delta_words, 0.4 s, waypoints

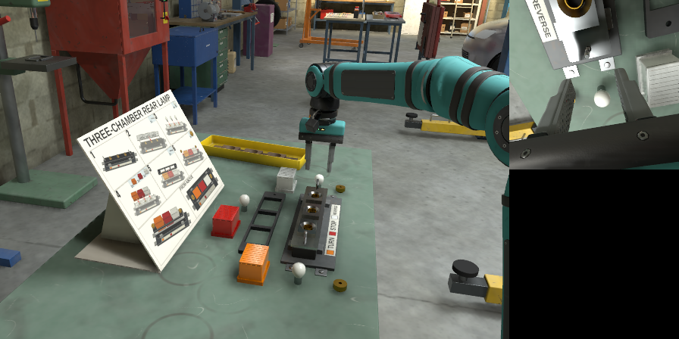R 180 450 1101, 0 100 -1, -98 0 22, 44. Camera 546, 1 39 92, 100 -3 0

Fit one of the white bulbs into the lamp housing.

R right 12 down 22 away 58 tipaway 0
